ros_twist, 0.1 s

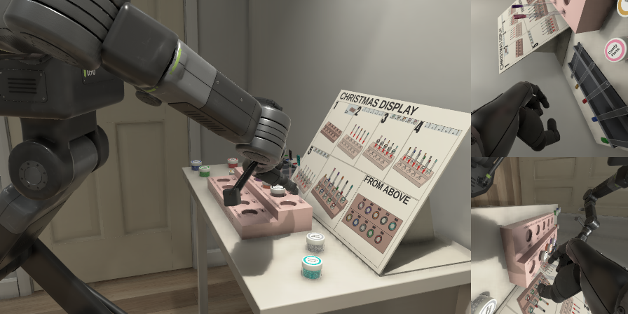R 482 -92 106, 55 53 -65, -69 72 0, 28, tips 15 17 125, 15 76 126, 7 43 74, -10 40 66, -21 39 59. L 463 366 129, 64 55 -54, -65 76 -1, 12, tips 18 -28 107, 18 -66 107, 7 -43 74, -10 -40 66, -22 -39 59. Base. Camera 488 -840 367, -13 96 -26, 99 13 0

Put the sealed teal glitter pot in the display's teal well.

right_twist: {linear: {x: 0.065, y: -0.221, z: -0.041}, angular: {x: 0.00, y: 0.00, z: 0.00}}
right_gripper: {position: 0.028}
right_thumb: {thumb_x: 0.000, thumb_y: 0.000, thumb_z: 0.000}
right_index: {index_x: 0.000, index_y: 0.000, index_z: 0.000}
right_middle: {middle_x: 0.000, middle_y: 0.000, middle_z: 0.000}
right_ring: {ring_x: 0.000, ring_y: 0.000, ring_z: 0.000}
right_little: {little_x: 0.000, little_y: 0.000, little_z: 0.000}
left_twist: {linear: {x: 0.000, y: 0.000, z: 0.000}, angular: {x: 0.00, y: 0.00, z: 0.00}}
left_gripper: {position: 0.012}
left_thumb: {thumb_x: 0.000, thumb_y: 0.000, thumb_z: 0.000}
left_index: {index_x: 0.000, index_y: 0.000, index_z: 0.000}
left_middle: {middle_x: 0.000, middle_y: 0.000, middle_z: 0.000}
left_ring: {ring_x: 0.000, ring_y: 0.000, ring_z: 0.000}
left_little: {little_x: 0.000, little_y: 0.000, little_z: 0.000}
cmd_vel: {linear: {x: 0.000, y: 0.000}, angular: {z: 0.00}}
